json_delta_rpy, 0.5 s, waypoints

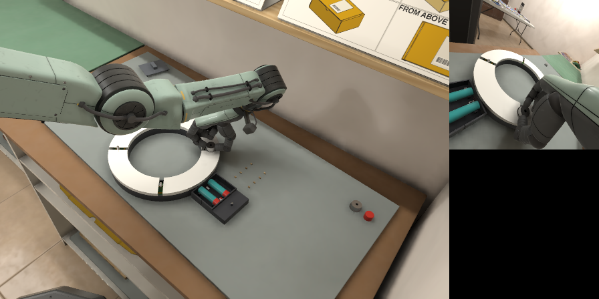R 663 -80 809, 0 0 -100, -44 90 0, 11, tips 22 34 129, 24 76 131, 8 52 89, -14 48 80. Base. Camera 168 -549 1510, 53 45 -72, 68 -73 5

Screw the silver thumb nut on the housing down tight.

{"arm": {"position": {"x": 1.4, "y": -1.5, "z": 0.0}, "rotation": {"roll": -0.1, "pitch": -0.4, "yaw": -13.7}, "grip": 0.00, "thumb": {"thumb_x": 0.9, "thumb_y": 7.6, "thumb_z": -4.0}, "index": {"index_x": 1.1, "index_y": -8.3, "index_z": -4.2}, "middle": {"middle_x": 0.0, "middle_y": 0.0, "middle_z": -4.0}, "ring": {"ring_x": 0.0, "ring_y": 0.0, "ring_z": -4.0}}, "base": {"forward": 0.2, "left": 0.0, "turn_left": 0.0}}
